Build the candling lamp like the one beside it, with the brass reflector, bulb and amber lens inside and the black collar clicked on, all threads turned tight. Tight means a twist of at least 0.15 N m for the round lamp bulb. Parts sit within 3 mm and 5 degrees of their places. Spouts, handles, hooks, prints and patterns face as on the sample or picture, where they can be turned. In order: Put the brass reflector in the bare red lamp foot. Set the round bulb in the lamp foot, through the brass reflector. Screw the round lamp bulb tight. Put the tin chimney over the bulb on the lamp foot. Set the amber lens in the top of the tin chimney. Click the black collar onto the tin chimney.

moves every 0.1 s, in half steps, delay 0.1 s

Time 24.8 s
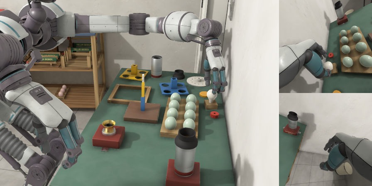C526 R457608389500600500586500450055t521520653i530596655m506596655e323583407 L581640546500600500474500597056t521480653i530404655m506404654e502598654

L500544500t500495500i500505500m500505500
L500528500i500505500
L500512500i500506500m500505500
Lt500497500i500506500m500505500
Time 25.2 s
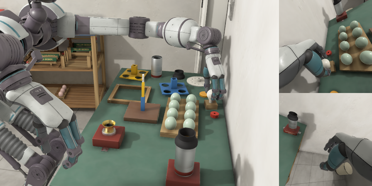C526 R457608389500600500586500450055t521520653i530596655m506596655e323583407 L581648546500600500474500597047t522476653i530408655m506408654e502603654

Lt500497500i500506500m500505500
L500500500t500497500i500506500m500505500
Lt500501500i500506500m500505500
Lt500498500i500502500m499500500
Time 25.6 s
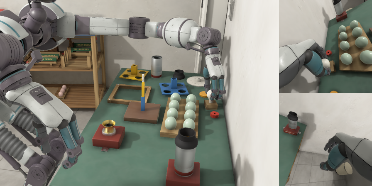C526 R457608389500600500586500450055t521520653i530596655m506596655e323583407 L581648546500600500474500597040t522474653i530415655m506413654e502603654

Lt500492499i500504499m500500499
Lt501485498i500506498m500501499
Lt501485497i500508498m500504499
Lt501487498m500505499
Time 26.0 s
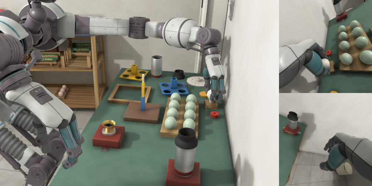C526 R457608389500600500586500450055t521520653i530596655m506596655e323583407 L581648546500600500474500597037t521472653i530416655m506413654e502603654

Lt501488498i500509498
L500492500e500488502
L500480498
L498456498
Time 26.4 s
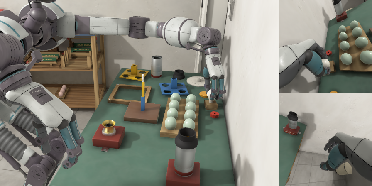C526 R457608389500600500586500450055t521520653i530596655m506596655e323583407 L581647546500600500474500597037t521472653i530416655m505414654e502603654

L493438495500496500500
L478418487500486500500
L461412477500476500500e498446516
L447424469500468500500t501486498i499510498m500505499e493444525
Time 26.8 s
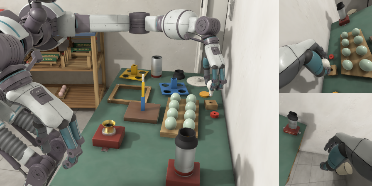C526 R457608389500600500586500450055t521520653i530596655m506596655e323583407 L578634544500600500468500595037t521472653i530416655m505414654e502597655

L441442463500464500500e494448519
L438462460500462500500t502486497e495458511
L438466460498462500500e497458504
L434476460498462500500
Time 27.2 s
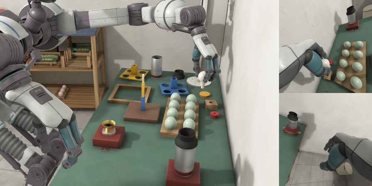C526 R457607389500600500586500450055t521520653i530596655m506596655e323583407 L566622537501600500445500583037t522472653i530417655m505414654e501586658

L432482461498460502500
L432484459500460500500
L432488459500460500500
L432490457500462500500e507462459
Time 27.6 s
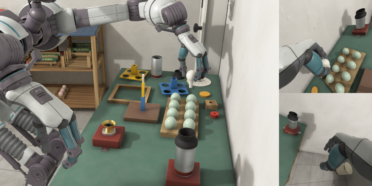C526 R457607389500600500586500450055t521520653i530596655m506596655e323583407 L554619530500600500426500567037t522472653i530417655m505414654e501579657

L430494457500462502500
L430494457500460502500
L430498457500460502500
L432498457500462500500
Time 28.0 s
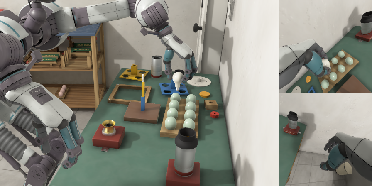C526 R457607389500600500586500450055t521520653i530596655m506596655e323583407 L538617520500600499409500540037t522472653i530417655m505414654e502573648

L430502457502462500500e506472423
L430504457502460500500e505474417
L430502457502460500500e503476415
L430506457502460502500e500480411
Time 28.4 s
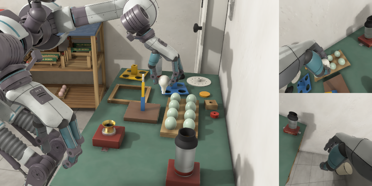C526 R457607389500600500586500450055t521520653i530596655m506596655e323583407 L524618512501600499401501513037t522472653i530417655m505414654e504568633

L430506457500462502500e496478406
L430508457500462502500t500486497i500510497m501505499e487462403
L430506457502462502500e475432404
L430506457502460502500e465418402
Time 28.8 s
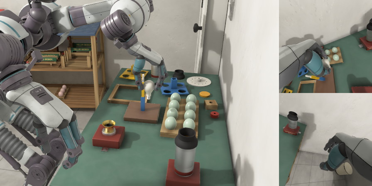C526 R457608389500600500586500450055t521520653i530596655m506596655e323583407 L510619503500600499401500486037t522473653i530417655m506414654e503563615

L430506457502460500500e459422401
L430510457500460500500e459444403
L432510457500462500500e461466402
L428514455500462502500e467492405
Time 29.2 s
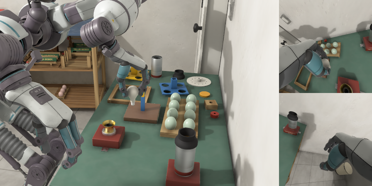C526 R457607389500600500586500450055t521520653i530596655m506596655e323583407 L497621495500600499408500462037t521473653i530417655m506414655e495548595

L423516452500464502500e469508405
L423522452500470502500e472520411
L430526457502480500500e474520425
L452528470502490500500e481516448
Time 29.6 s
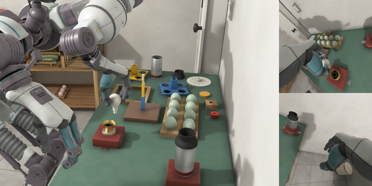C526 R457608389500600500586500450055t521520653i530596655m506596655e323583407 L482624486500600499420500439037t521473653i530417655m506414655e489548576

L476524483
L493516495
hold
L500504502
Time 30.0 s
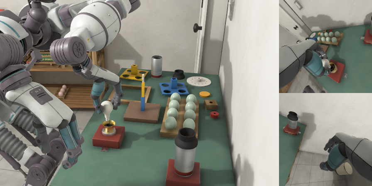C526 R457608389500600500586500450055t521520653i530596655m506596655e323583407 L475629482500600500423501436037t521473653i530417655m506415655e486551568

hold
hold
Lt502485497i499509498
hold
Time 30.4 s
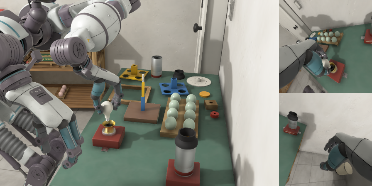C526 R457608389500600500586500450055t521520653i530596655m506596655e323583407 L475629482500600500423500436037t521473653i530417655m506415655e486551569

hold
L504510501
L507522505
L506528503
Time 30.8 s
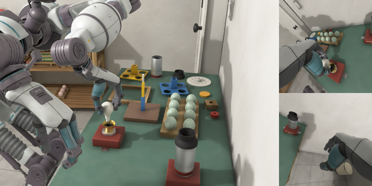C526 R457607389500600500586500450055t521520653i530596655m506596655e323583407 L475630482500600500423500436037t522473653i530417655m506414655e486552569

L502528500
L500522498
L500518500
L502510500
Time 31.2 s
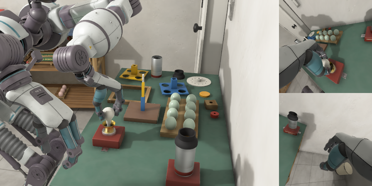C526 R457608389500600500586500450055t521520653i530596655m506596655e323583407 L476636482500600500423500436037t522473653i530417655m506415655e487555568

hold
hold
hold
L500506500500502500500t501482496i500511497m500506498
L498504500500510500500t501481496
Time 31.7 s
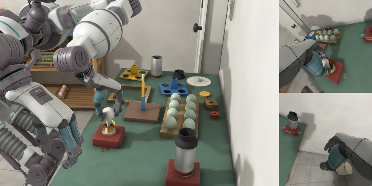C526 R457608389500600500586500450055t521520653i530596655m506596655e323583407 L476636482500600500423500436036t522472653i530417655m506415655e487555568

L498504500500528500500e516520518
L498504500500548500500i499511497e524526531
L498504500500576500500
L496504501500598500500e540524577
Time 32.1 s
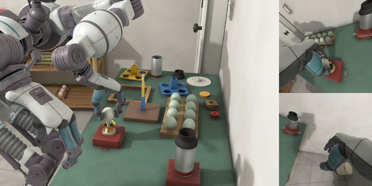C526 R457608389500600500586500450055t521520653i530596655m506596655e323583407 L476636482500600500410500457035t522472653i530418655m505415654e490558572

L494502501500610500500e553552600
L496502503498612500500e555566612
L497502504498614500500
L497502504498612500500e534532621
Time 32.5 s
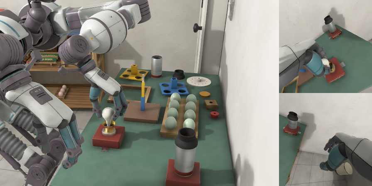C526 R457607389500600500587500450055t521520653i530596655m506596655e323583407 L474637481500600501405500531035t523471653i529418654m505415654e499566589

L499502504498606500500
L501500506498600502500
L501500506498592502500e512528577
L503500504498584502500
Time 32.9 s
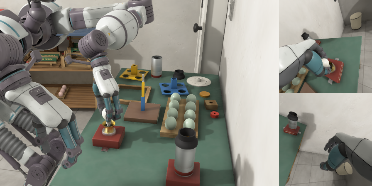C526 R457607389500600500586500450055t521520653i530596655m506596655e323583407 L473637482501600501444499583035t523471653i529417655m505415654e504572610

L503500504498578500500t498482496i500512497
L504500503498574502500
L504500503498572502500
L504500503498572502500e504542501
